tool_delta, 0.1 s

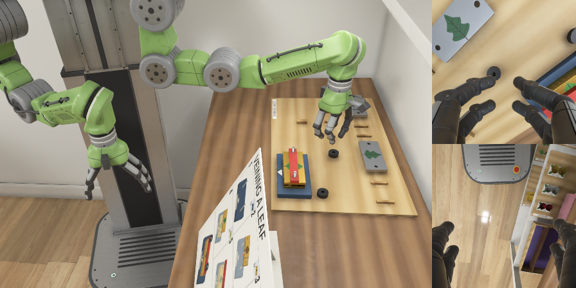R -293 664 710, 0 100 0, 99 0 12, 126, tips 18 -74 147, 18 74 147, -18 74 147, -18 -74 147. L 281 655 875, -1 100 0, -76 -1 -65, 22, tips 18 19 147, 18 -19 146, -18 -19 147, -18 20 146. Base. Camera 755, -4 61 79, 100 7 0

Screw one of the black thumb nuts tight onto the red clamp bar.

R500500500 L503481501501501490501t500500500i500500500m500500500r500499500 B500500500
